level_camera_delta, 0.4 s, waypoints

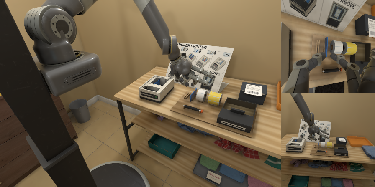R 237 443 789, 44 88 16, 76 -28 -58, 13, tips 0 -19 176, 30 125 157, 0 17 178, -30 125 157. Base. Camera 572, -6 52 85, 99 11 0

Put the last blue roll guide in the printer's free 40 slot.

R508517492500500499499t500499499i500500500m500499500r500500500 B500500500
